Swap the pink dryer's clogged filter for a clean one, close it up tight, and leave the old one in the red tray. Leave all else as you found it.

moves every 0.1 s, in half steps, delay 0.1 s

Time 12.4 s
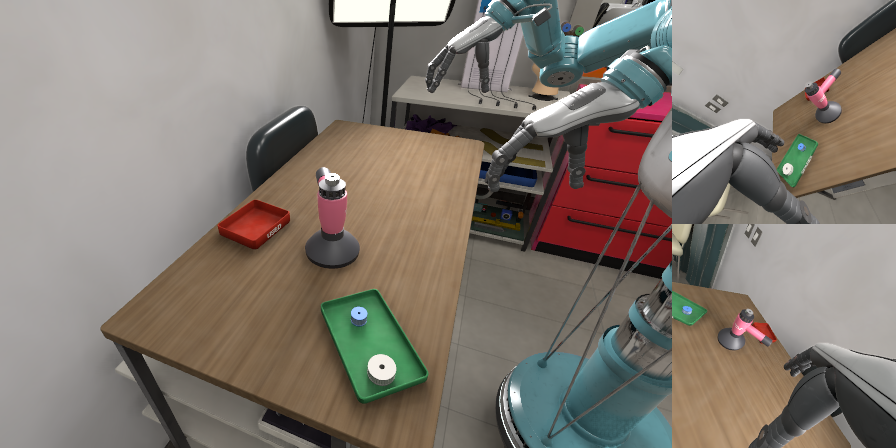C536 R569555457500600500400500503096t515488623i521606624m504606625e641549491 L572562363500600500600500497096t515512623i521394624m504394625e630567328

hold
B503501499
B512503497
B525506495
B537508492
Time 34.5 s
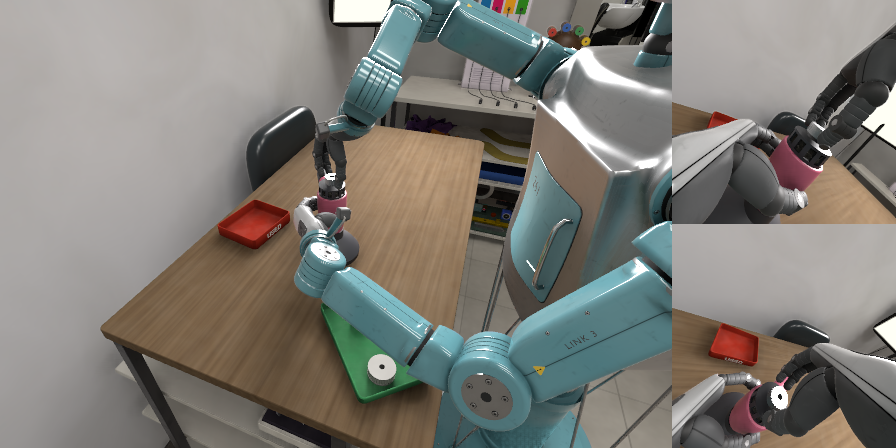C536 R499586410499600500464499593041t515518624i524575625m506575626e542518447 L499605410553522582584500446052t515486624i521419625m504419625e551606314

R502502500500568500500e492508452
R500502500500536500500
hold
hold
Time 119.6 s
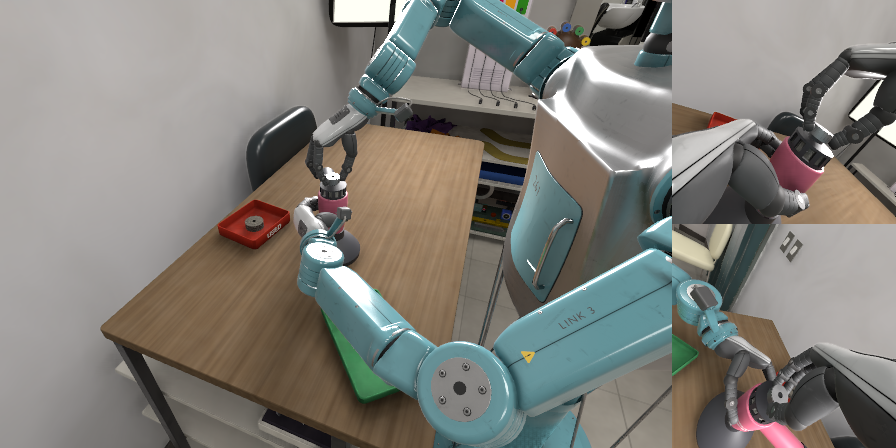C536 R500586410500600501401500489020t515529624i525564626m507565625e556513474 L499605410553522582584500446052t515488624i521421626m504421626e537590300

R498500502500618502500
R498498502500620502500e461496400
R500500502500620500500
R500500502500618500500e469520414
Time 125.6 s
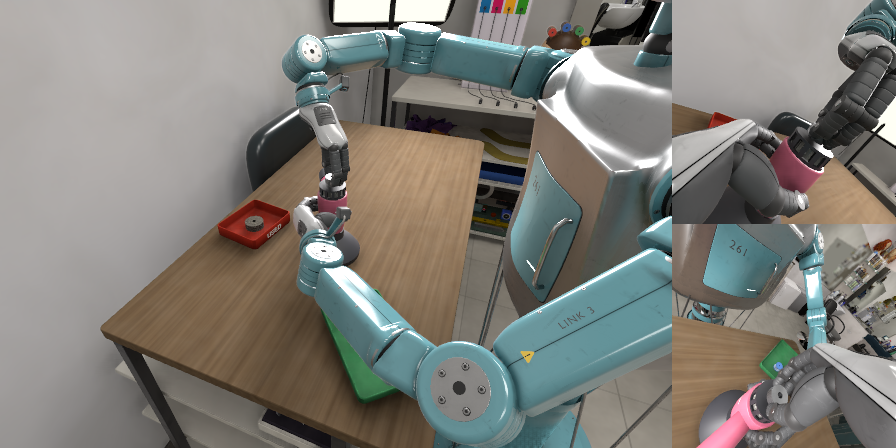C536 R499586409500600502528502404021t515529624i525564625m506565625e547538471 L499605410553522582584500446052t515488624i521422625m503422625e537590300

R498500500498602502500e548454550
R498500500498590502500e538434528
R498500500498580502500
R498500502498574500500
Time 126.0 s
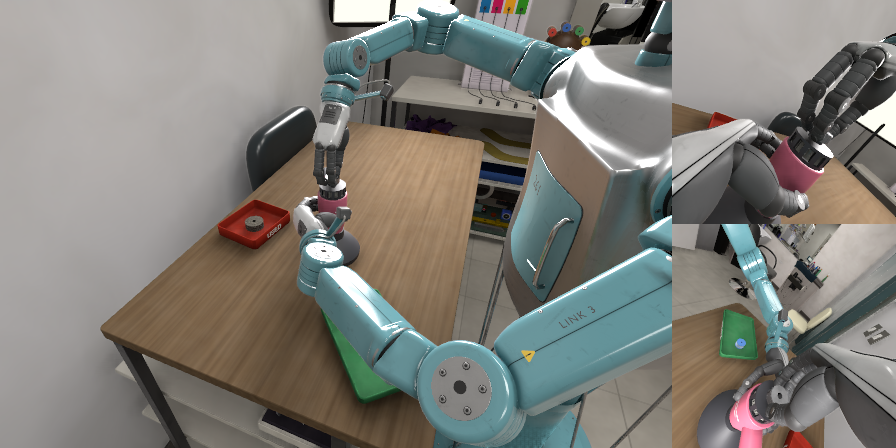C536 R499586409500600501455501411021t515528624i524563625m506564625e557527482 L499605410553522582584500446052t515488624i521422625m503422625e537590300

R498500502498572500500
R498500502500570500500e502462480
R498500500500572500500
R498500500500578500500
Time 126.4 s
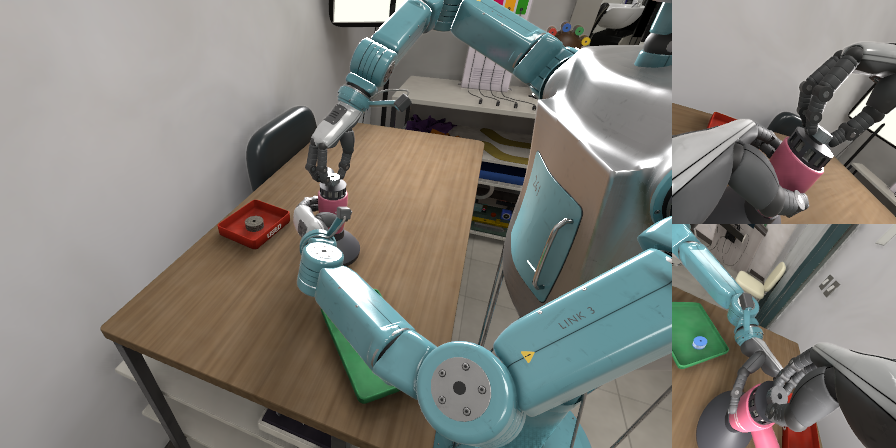C536 R499586409500600501416501446021t515528624i524563625m506564625e559516480 L499605410553522582584500446052t515488624i521422625m503422625e537590300

R498500502500592502500
R498500500500606502500
R496500500500614502500e457478408
R498500502500618502500
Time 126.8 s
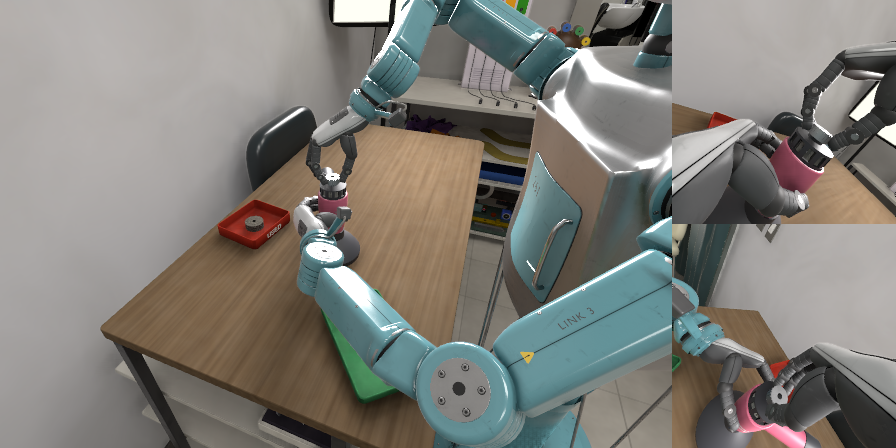C536 R499586409500600501400500509021t515527624i524563625m506563625e554511469 L499605410553522582584500446052t515488624i521422625m503422625e536590300

R498500502500620502500t501514496m500496498e461498400
R500500502500620500500
R500500502500618500500e469522414
R500500500500614500500
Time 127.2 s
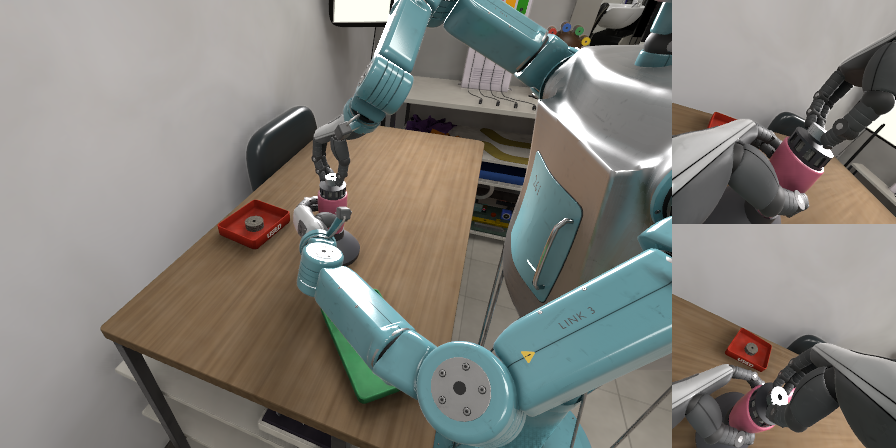C536 R499586410500600500442500582021t514527624i524562625m506563625e546511449 L499605410553522582584500446052t515488624i522422625m503422625e537590300

R500500500500596500500
R500500500500574500500e490522462
R500498500500540500500t504513497
Li499524494m502514496
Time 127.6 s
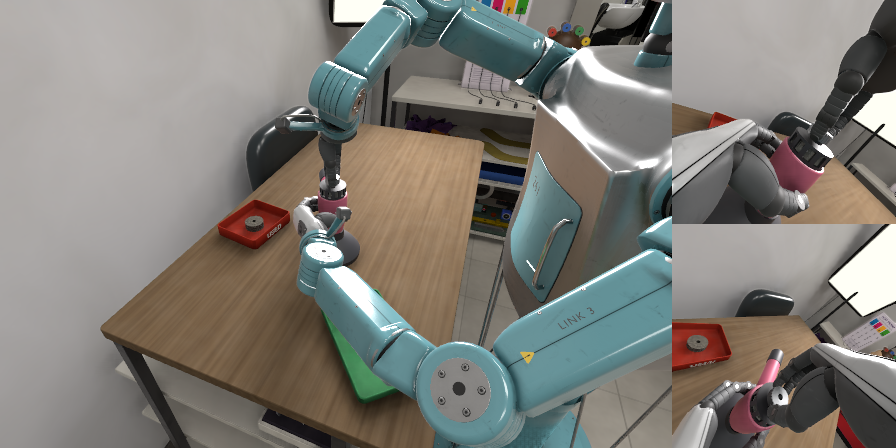C536 R499586409500600500510500600020t513527624i524562625m506564625e541517436 L499605410553522582584500446052t515489624i522422625m503422625e536590300

hold
hold
hold
hold
hold
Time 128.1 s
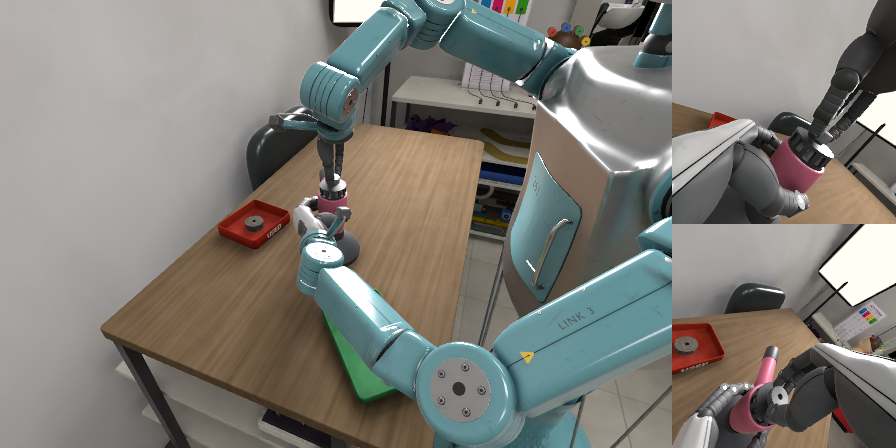C536 R499586409500600500515500599021t514528624i524562625m506564625e541517435 L499605410553522582584500446052t515489624i521422625m505422625e536590300

R500498500
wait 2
R500496500t503509498i499495499m500496499
Rt501503500i500499500m500499500
Rt500499500i500501500m500501500
R500498498500496500500t500499500
R502500498500476500500t500498499i500502499m500502499
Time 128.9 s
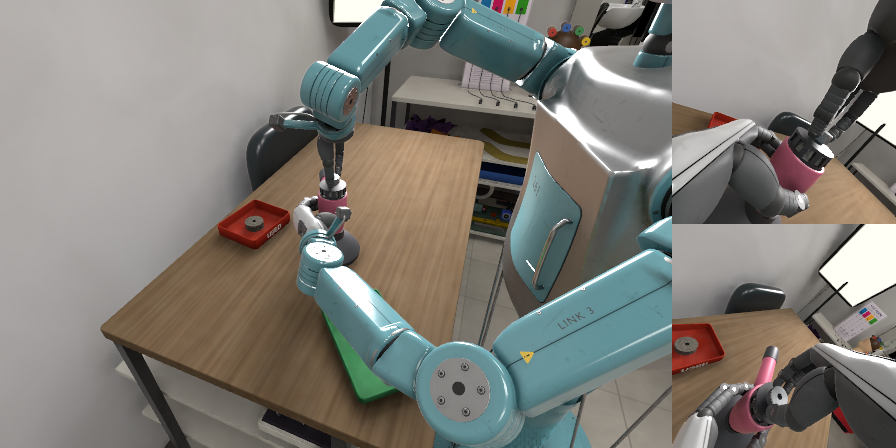C536 R499586409500600500515500599023t514527624i524564626m506565625e541517435 L499605410553522582584500446052t515489624i521422625m505422625e536590300

R502500498500450500500t500498500i500502500m500502500
R500498498500420500500t500494500i500508500m500507500
R500498500500396500500t500494500i499511499m500508500e522468562
R502500500500386498500t501495500i499508499m500506500e525482586
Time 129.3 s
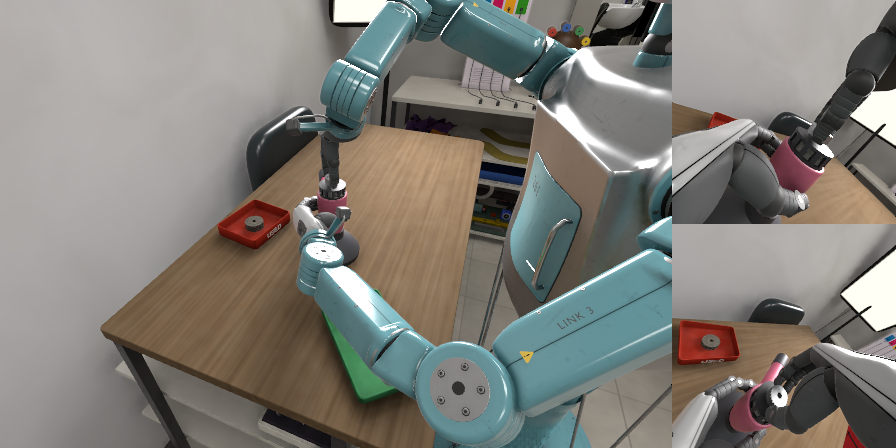C536 R499586409500600500480500598029t514524624i524568626m506568625e543514440 L499605410553522582584500446052t515488624i521422625m505422625e536590300

R502502500500384498500i500503500
R500502500500384500500
R500500500500382500500
R500498500500382498500
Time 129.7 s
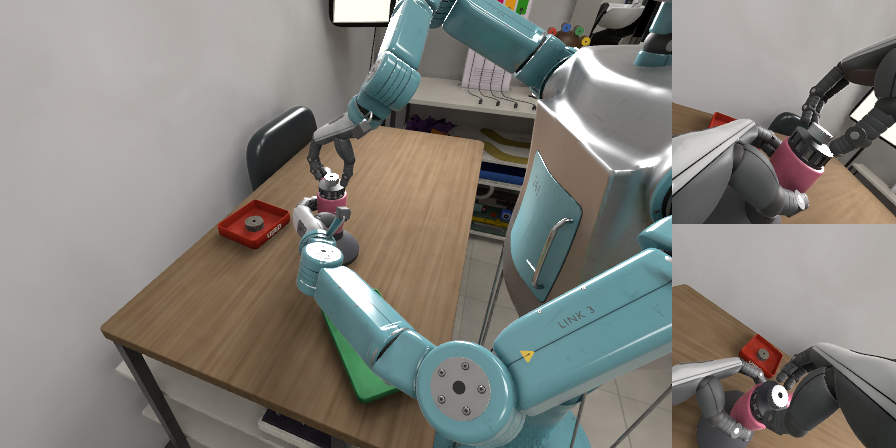C536 R499586409500600501413500549040t515519624i524575625m506574625e549512460 L499605410552522582584500446052t515488624i521421625m505421625e537590300

R500500500500386498500e545526590 Lt504462491m500514496
R500500502498400500500
R500500502498414500500
R500500502500422498500
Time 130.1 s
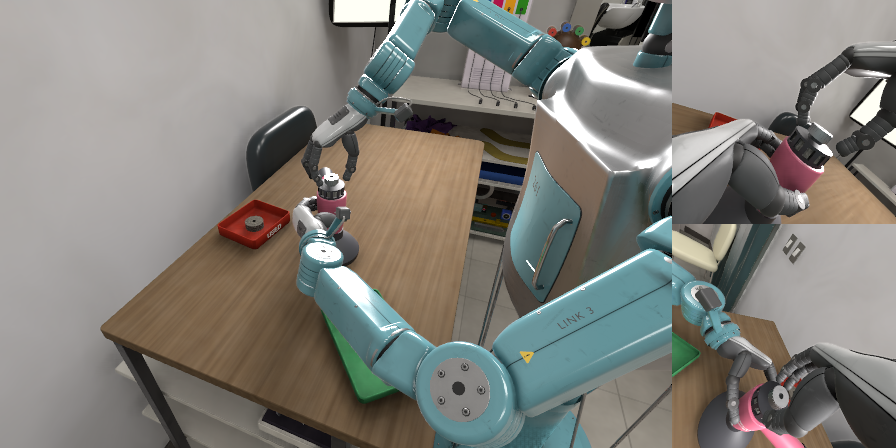C536 R499586409500600501405500469040t515519624i524575625m506574625e557517478 L499605410552522582584500446052t515488624i521421625m504421625e536590300

R498500500500424498500e504526518
R498502500500426500500
R498500500500426500500
R500502502500418500500e476550492
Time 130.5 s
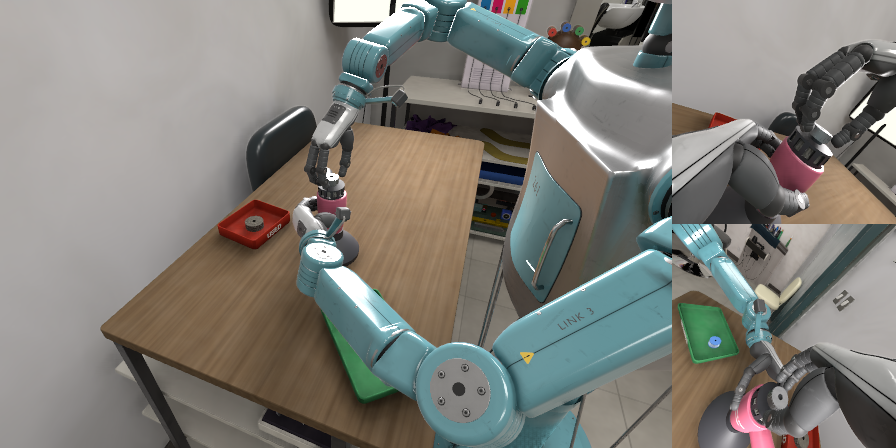C536 R499585409500600501436501423040t515519624i524575625m506574625e558524483 L499605410552522582584500446052t515488624i521421625m504421625e536590300

R502500500500410500500
R502500500500402500500
R500502500500392500500
R500502500500386500500e439524410
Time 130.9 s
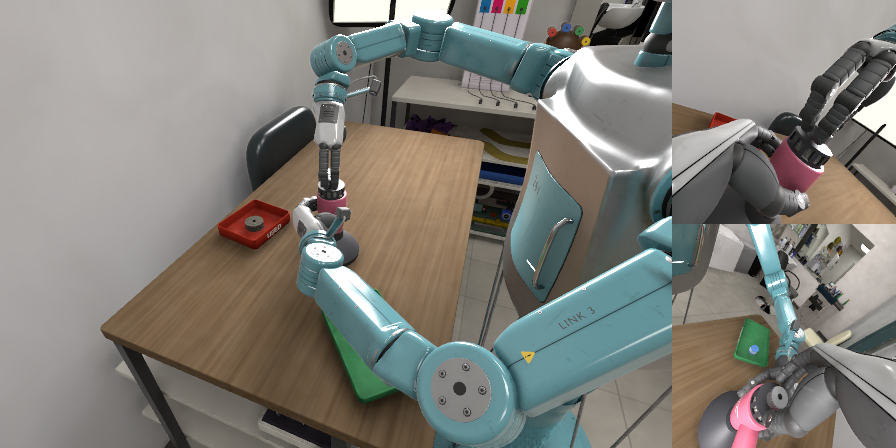C536 R499585409500600501495501400040t515519624i524575625m506574625e552535479 L499605410552522582584500446052t515488624i521421625m504421625e537590300

R500500498502382500500
R500498498502388500500
R502500500502406500500
R502500500502434500500
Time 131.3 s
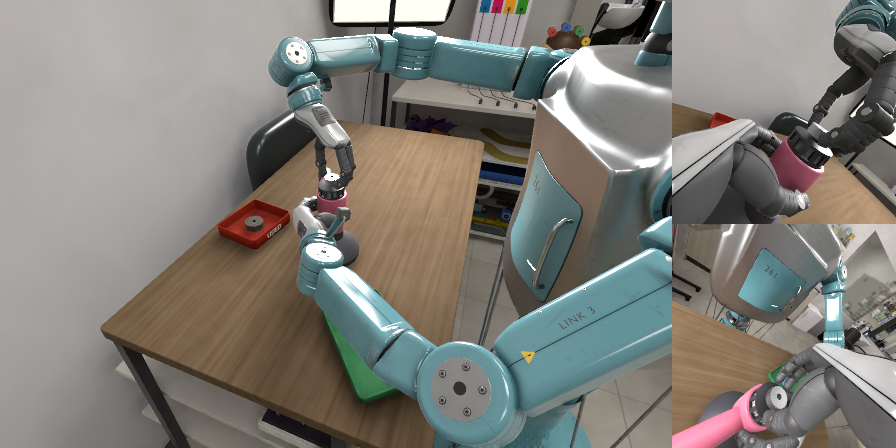C536 R499585409500600499571499429040t515519624i524575625m506574625e540539458 L499605410552522582584500446052t515488624i521421625m504421625e537590300

R500500502504466500500
hold
hold
hold
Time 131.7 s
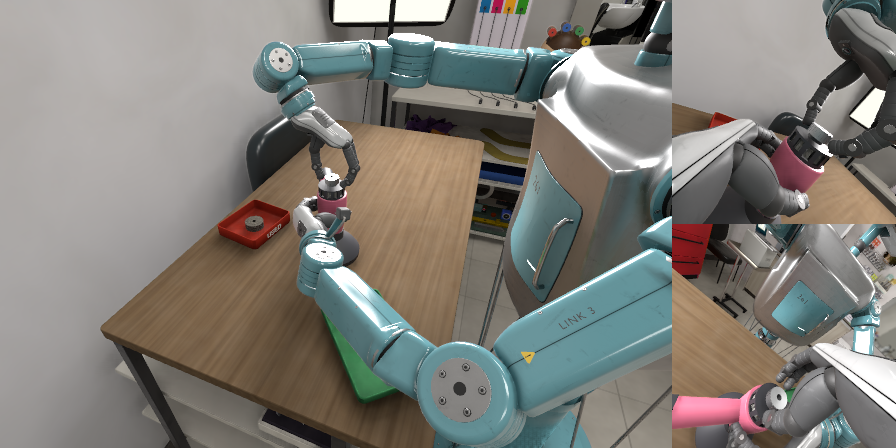C536 R499586409501600500589499454040t515519624i524575625m506574625e537540448 L499605410552522582584500446052t515488624i521421625m504421625e537590300

R500500500500500502500
Rt500502500i500498500m500499500
R500498500t500505500i500495500m500496500
R498498500i500495500
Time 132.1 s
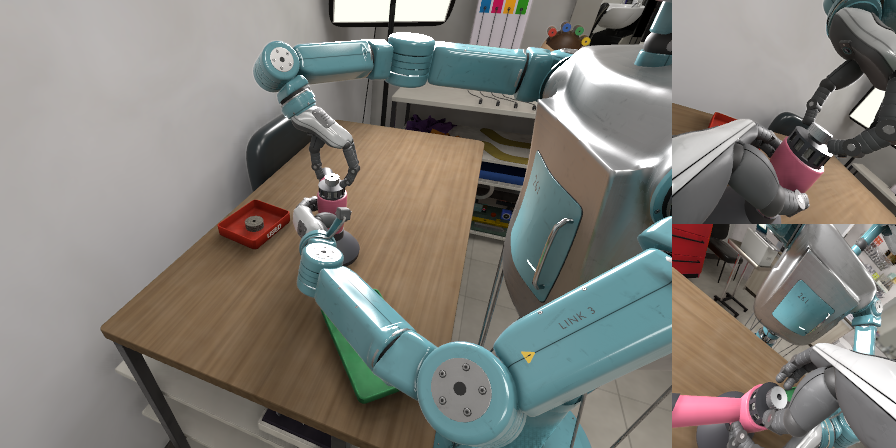C536 R499586409500600500589500454039t515520624i524574625m506574625e537540448 L499605410553522582584500446052t515488624i521421625m504421625e537590300

R498500500500500502500t500504500i500495500m500496500
Rt500503500i500494500m500496500e500492502
R500502502t500503500i500495500m500496500
R500502500t500503500i500494500m500496500
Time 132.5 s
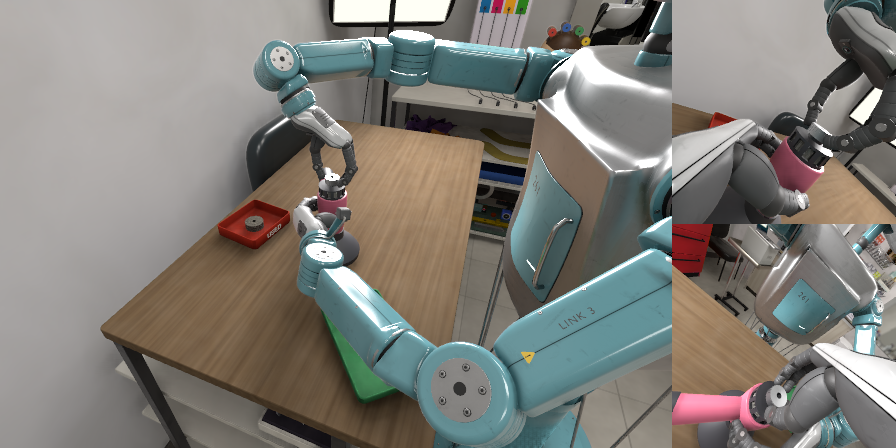C536 R499586409499600500589501454028t515525624i524567626m506569625e537539448 L499605410553522582584500446052t515488624i521421625m504422625e537590300

Rt500503500i500494500m500496500
R500500500500502500500t500503500i500499499m500496500
R500500500500520500500t500499500i499500499m500496500
R498502502500544500500t500502500i499495499m500499500
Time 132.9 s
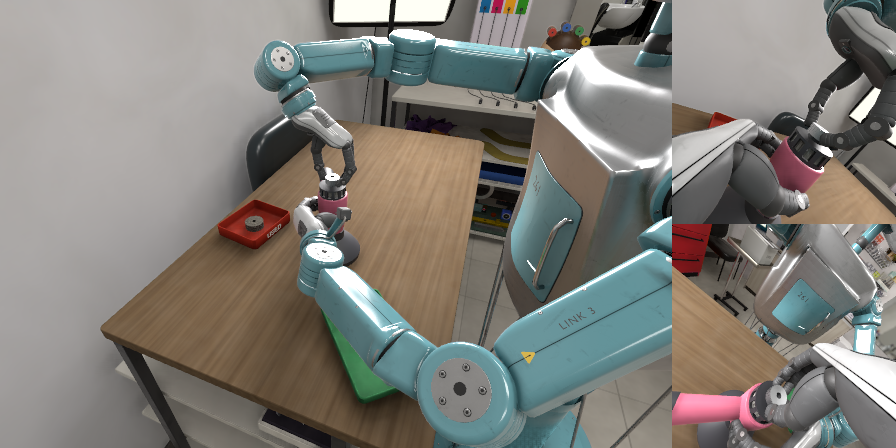C536 R499586409499600500588501452023t516527624i525565626m506565625e537539448 L499605410553522582584500446052t515488624i521421625m504422625e537590300

R498502502498574500500t500507499i499492499m500498499e525500580
R498502500498598500500t501512497i499490498m500495498
R498500500498598500500t501513497i498490498
R498500500498582500500t501513497i498490498m500494498e541490576
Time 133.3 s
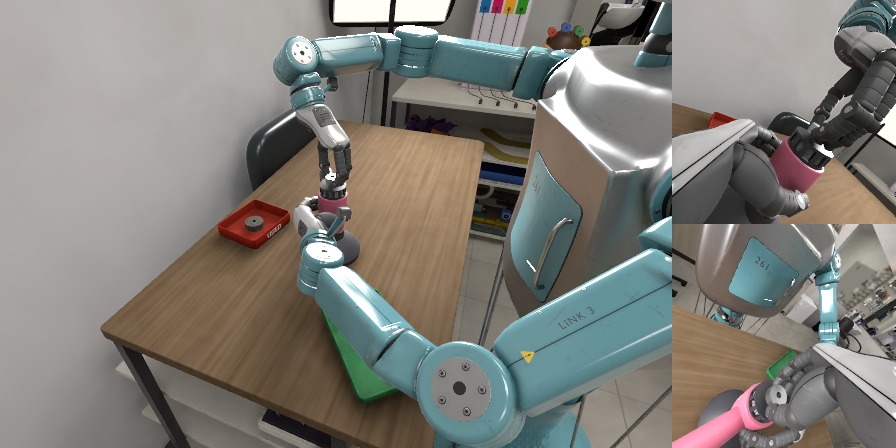C536 R499586409499600501548501412021t515528624i525564626m507564625e542539463 L499605410553522582584500446052t515488624i521422625m504422625e537590300

R500500500498550500500i498490497
R500500500498520500500t501512497m499496498
Rt502510498i499493498m499498499
hold
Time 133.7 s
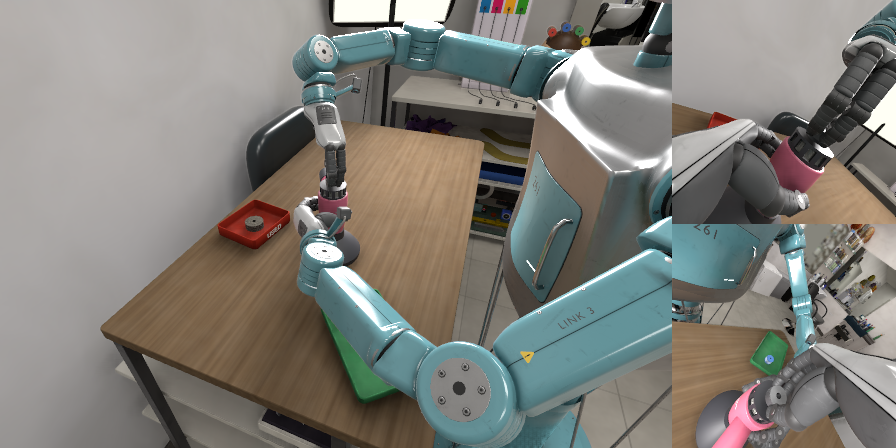C536 R499586409500600500519500402020t514527624i524563626m506563625e548537474 L499605410553522582584500446052t515488624i521421625m504421625e537590300

hold
R498500500500512500500i498492498
R498500500500528500500
R500500500500550502500e526484534
R500502500500566502500
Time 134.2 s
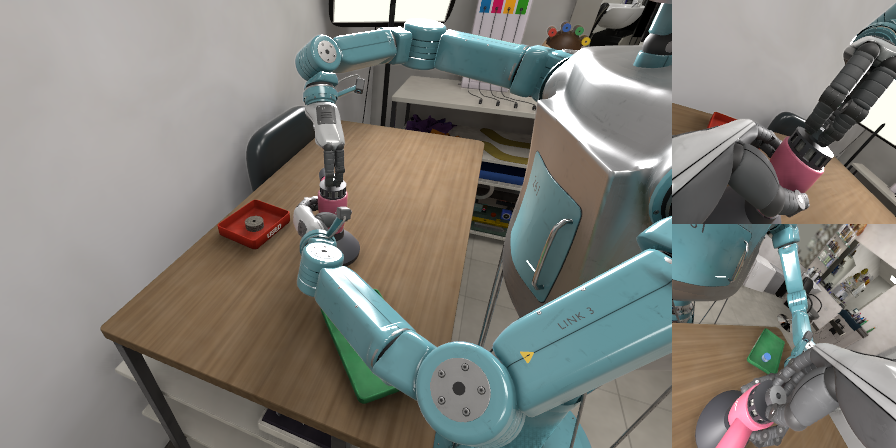C536 R499586409500600500509500400021t515527625i524563626m506563625e549537476 L499605410553522582584500446052t515488624i521421625m504421625e537590300

R500500500498564500500e532468532
R500500500498552500500t503512497i498491497m500497499
R500500500498532500500t503514496i498490497
Rt503510498i499492498m501499500
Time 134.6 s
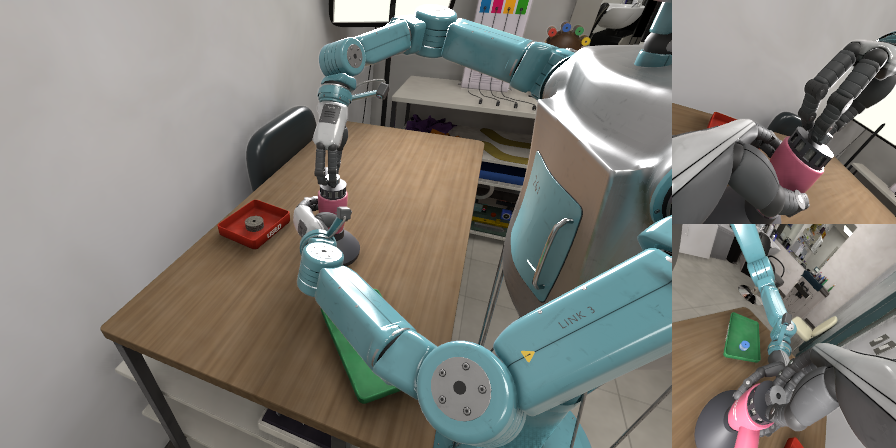C536 R499586409499600500466500406021t515527625i524563626m506563625e556531482 L499605410553522582584500446052t515488624i521421625m504421625e537590300

R500500500500502500500
hold
R500500500500502500500
R500500500500514500500
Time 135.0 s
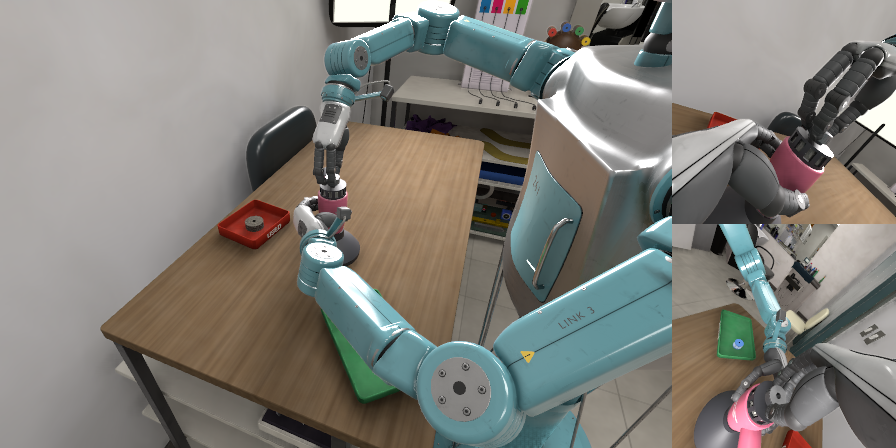C536 R499586409499600500461499408021t515527625i525563626m507563625e557530483 L499605410553522582584500446052t515488624i521421625m504422625e537590300

R500502500500528500500
R500502500500548500500e514456498
R500500500500564500500
R502500500500564500500t503512497i498491497m499498499
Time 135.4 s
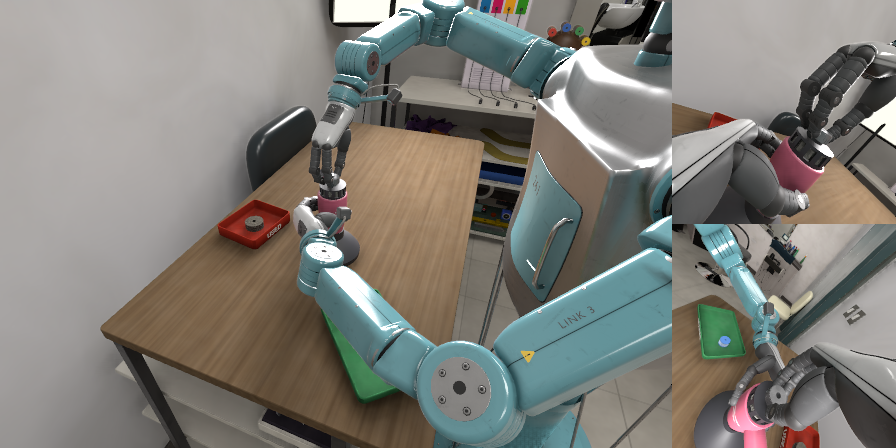C536 R499586410499600500438499422021t515527625i525563626m507563625e558525483 L499605410553522582584500446052t515488624i521421625m504421625e537590300

R502500500498554500500t503513497m499497499
R500500500498536500500t503514496i498490497m500496499 L500500500
hold
Ri498489497
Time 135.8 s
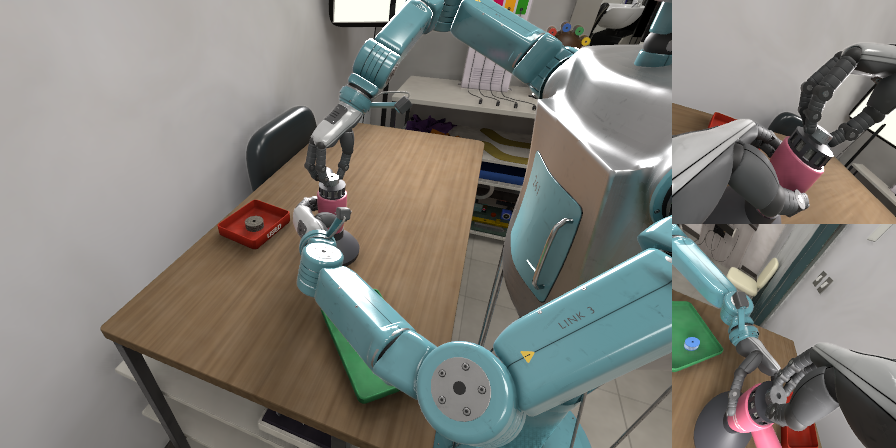C536 R499586410499600500416499446020t515528624i525563626m506563625e560517480 L499605410552522582584500446052t515488624i521421625m504421625e537590300

hold
hold
R502500498500518498500
R502500498500542498500
R504502498500570500500e482490472
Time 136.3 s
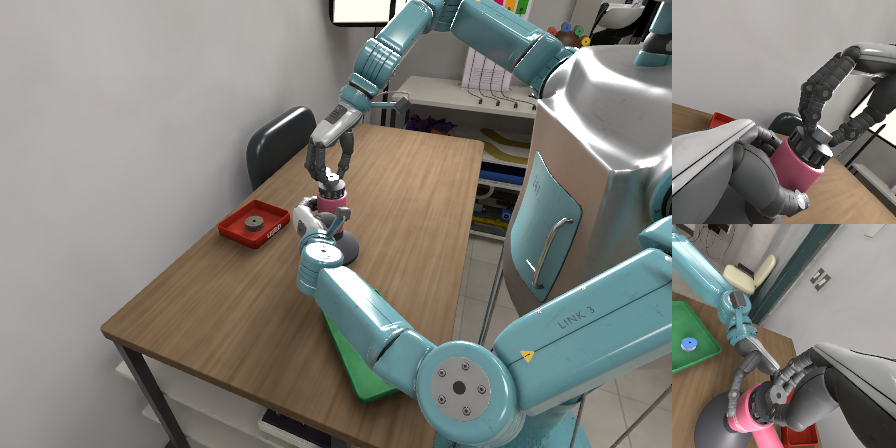C536 R499586410499600500413499451020t515528624i525563626m507563625e559516480 L499605410552522582584500446052t515488624i521421625m504421625e537590300

R504500498500596500500
R502500498498600500500
R500500496500586502500
R500500496500554502500t505514496
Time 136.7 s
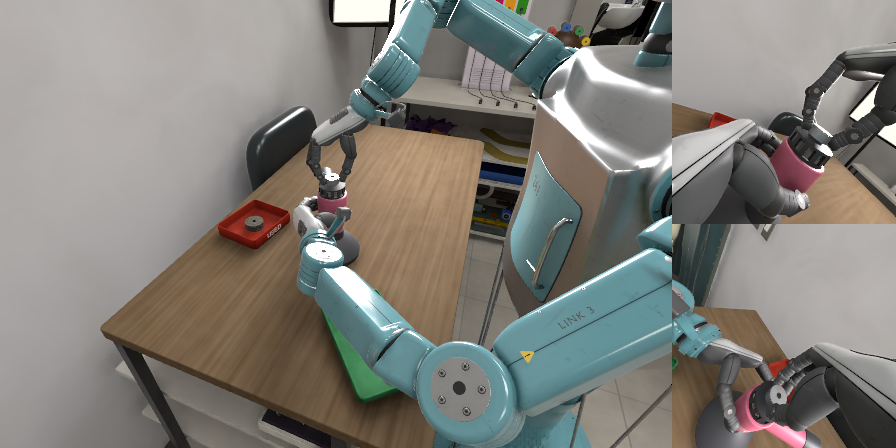C536 R499586410500600500400500509020t514528624i525563626m507563625e554514471 L499605410553522582584500446052t515488624i521421625m504421625e537590300

R500500496500522500500
hold
hold
R498500498500516500500
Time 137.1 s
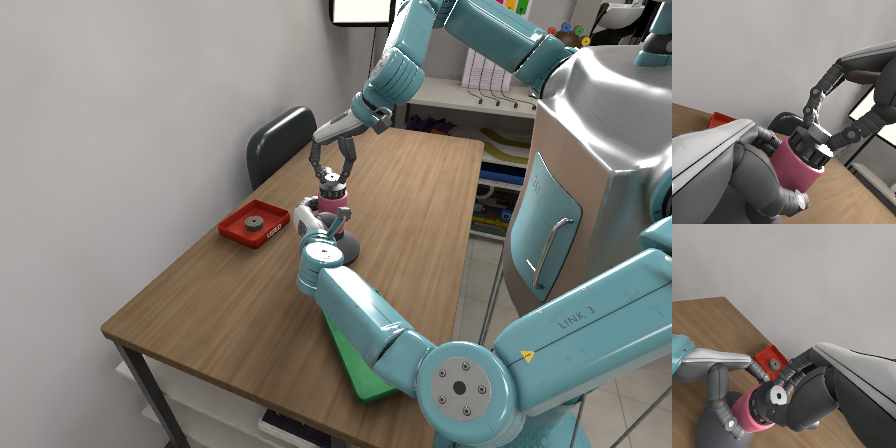C536 R499586410499600500406499533020t514527624i525563626m507563625e551513465 L499605410553522582584500446052t515488624i521421625m504422625e537590300

R498500498500534500500e488492466
R500500496500554500500
R500500496500568500500
R498500496500564500500
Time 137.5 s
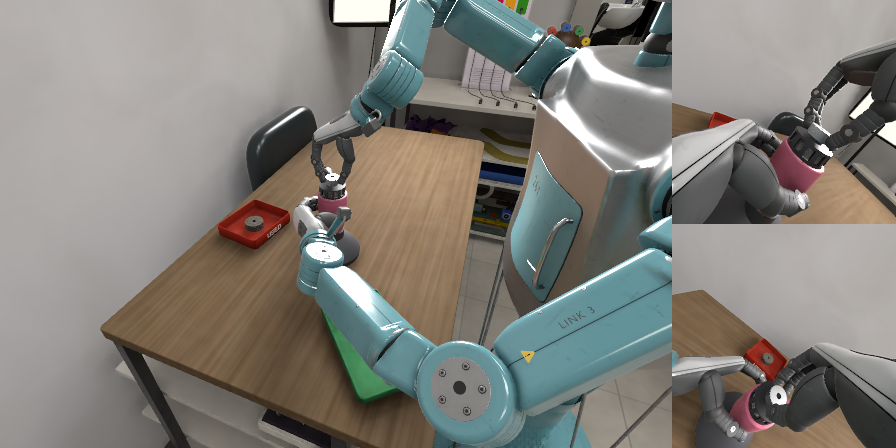C536 R499586410499600500415499553020t515527624i525563626m507563625e549512459 L499605410553522582584500446052t515488624i521421625m504421625e537590300

R498500498500550500500
R500500498498530500500t506514497i497489496
hold
R500500498500502500500
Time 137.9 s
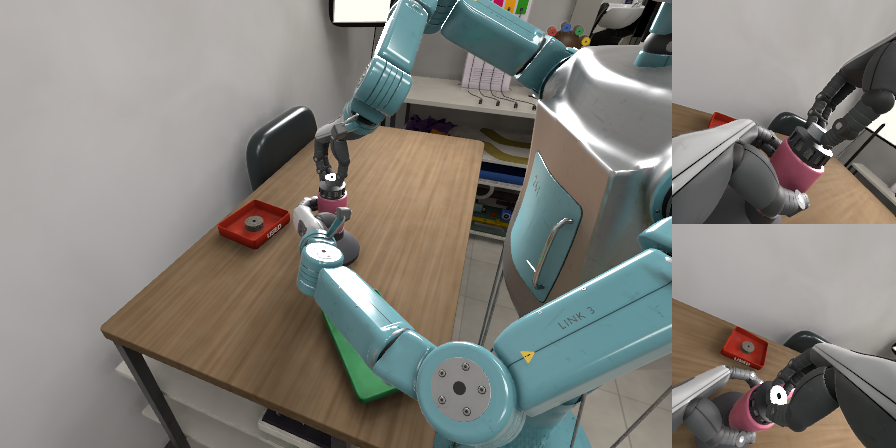C536 R499586410499600500440500580020t515527624i524562626m507563625e545513451 L499605410553522582584500446052t515488624i521421625m504422625e537590300

hold
R498500498500504500500e500496492
R498500498500520500500e496498480
R498500498500542500500
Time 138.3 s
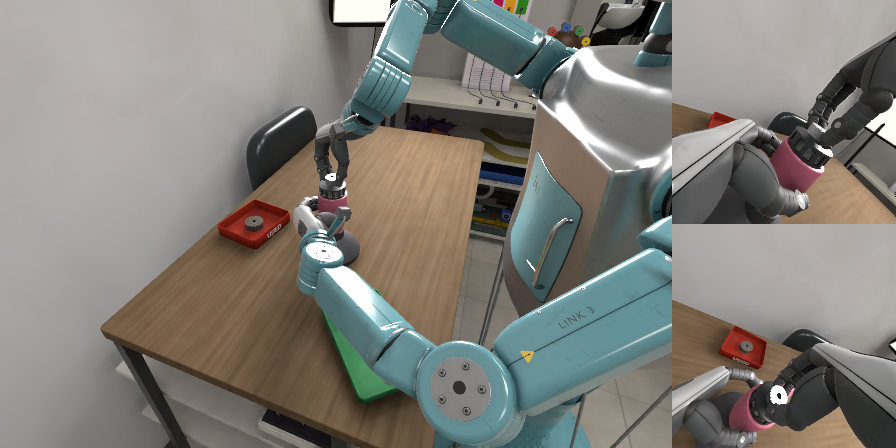C536 R499586410499600500441499581021t515527624i524563626m507563625e545513450 L499605410553522582584500446052t515488624i521421625m504422625e537590300

R498500498498570500500
R500500498498590500500
R500500498500584500500e484524448
R500500498500566500500
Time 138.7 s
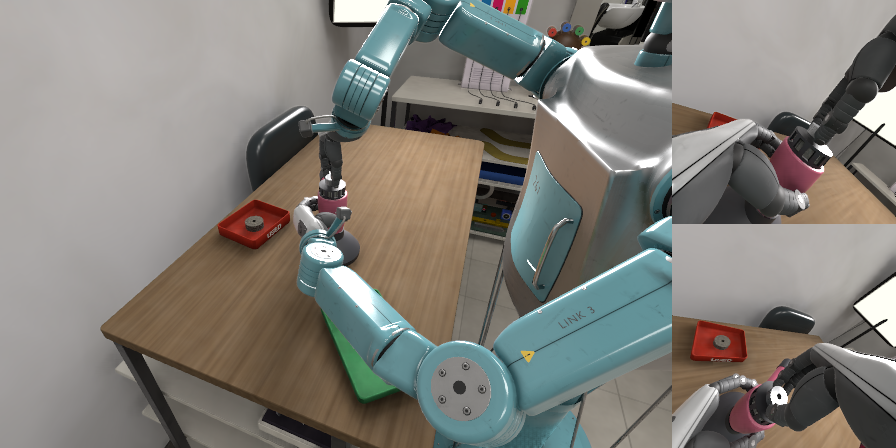C536 R499586410499600500484500599020t514527624i523562626m507563625e542517442 L499605410553522582584500446052t515488624i521421625m504421625e537590300

R500500498500540500500t509514496
hold
hold
R502498498t508510498i499492498m499496499
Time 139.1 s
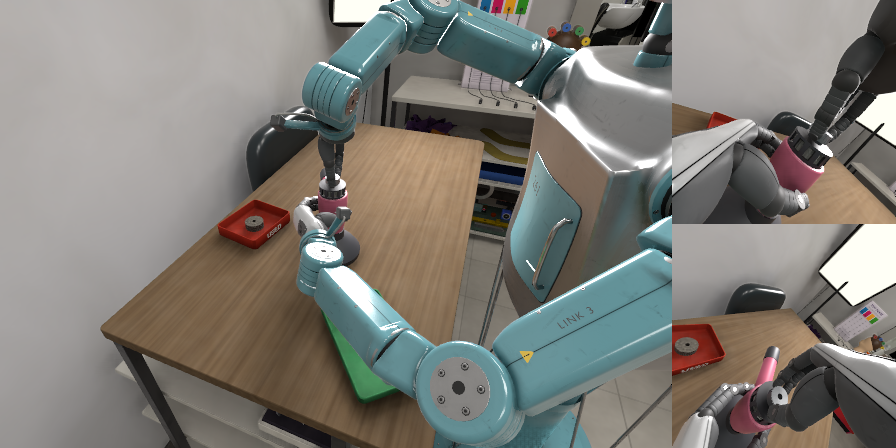C536 R499586410499600500515500599020t512528624i524562626m507564626e540519437 L499605410553522582584500445052t515488624i521422625m504421625e536590300

Rt503503499i500497499m500499499
R500498498t500499500i499500500m500501500
R500500498500496500500t500498500i499501500m500501500
R502500500500478500500t500498500i499502500m500502500
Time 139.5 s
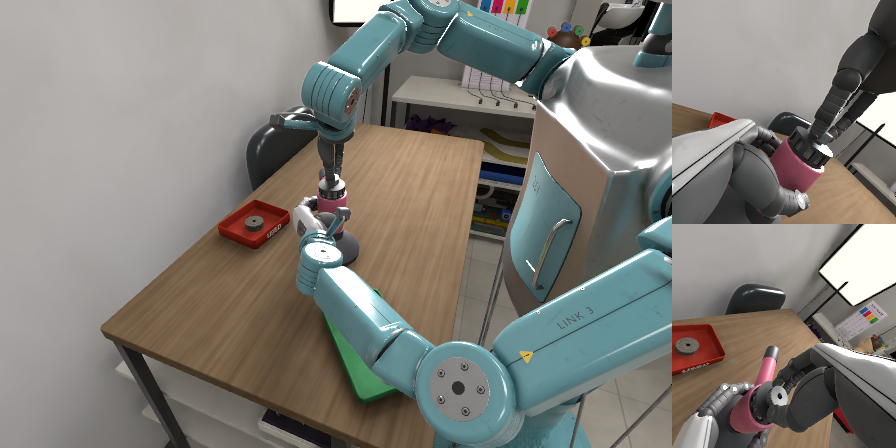C536 R499586409499600500515500599022t512527624i524563626m507565626e540519437 L499605410553522582584500446052t515488624i521421625m504421625e536590300

R502500500500456500500t500498500i499502500m500502500
R502500500500428498500t500495500i499507499m500506500
R500500500500406498500t501492500i500513499m500509500e520468552
R500500500500396500500t502494500i500510499
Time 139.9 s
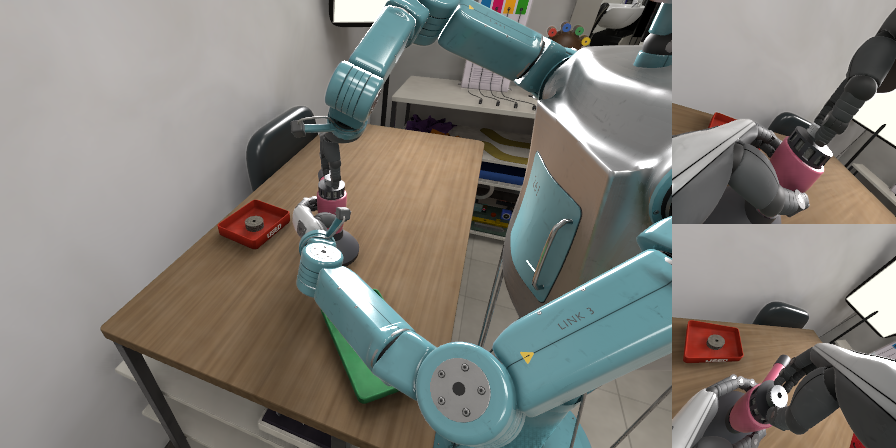C536 R499586409500600500474500597030t512523624i523568626m507569626e542517442 L499605410552522582584500446052t515488624i521421625m504421625e537590300

R500498500500396500500i500505500
R500498500500396500500t502499500e533490586
R500500500500394500500i500499500
R502500502500394500500m500499499e541510594
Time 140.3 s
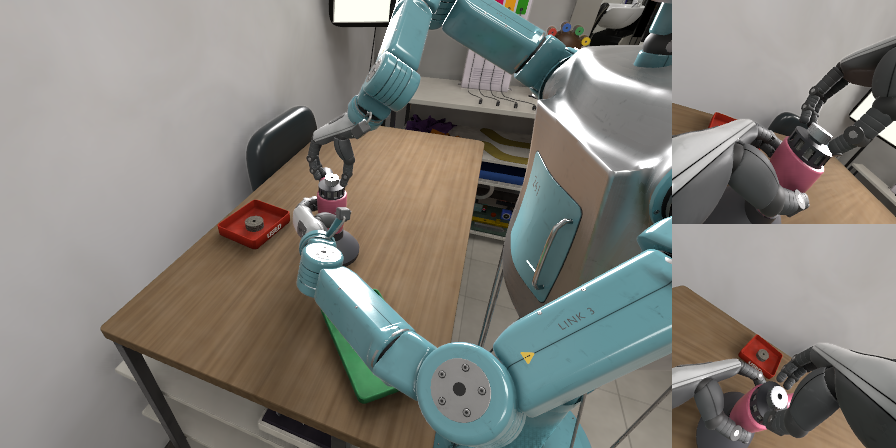C536 R499586409500600500414500550042t515519624i523576625m507575626e548512457 L499605410552522582584500446052t515488624i521421625m504421625e537590300

R502500502500398500500
R500500502500412500500
R498502502500432500500e526514546
R498500502500462500500
